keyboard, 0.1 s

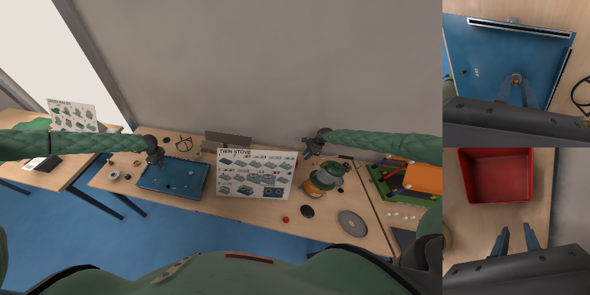R 584 816 627, -14 99 1, 4 0 100, 30. L -382 777 526, 0 100 -1, 32 1 95, 21. Base. Head -4 49. Camera 858, 0 76 66, 100 0 0

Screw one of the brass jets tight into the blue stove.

L> a1 q12
